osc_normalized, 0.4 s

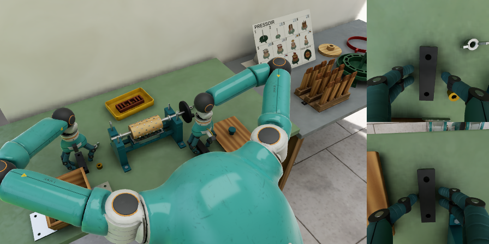R 359 -168 21, 0 0 -100, -1 100 0, 38, tips 0 -28 145, 12 27 147, -12 28 147. L 529 279 20, 0 0 -100, -2 -100 0, 49, tips 0 33 146, 12 -33 147, -12 -33 147. Base. Camera -283 274 921, 62 -35 -70, -49 -87 -1

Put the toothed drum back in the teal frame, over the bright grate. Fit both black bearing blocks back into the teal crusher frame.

[0.000, 0.000, 0.000, 0.000, 0.000, 0.000, 0.64, 0.000, 0.038, 0.000, 0.000, -0.043, 0.000, 0.000, -0.036, 0.000, 0.000, 0.000, 0.000, 0.000, 0.000, 0.000, 0.46, 0.000, -0.036, 0.000, 0.000, 0.041, 0.001, 0.000, 0.035, 0.001, 0.000, 0.000, 0.000]
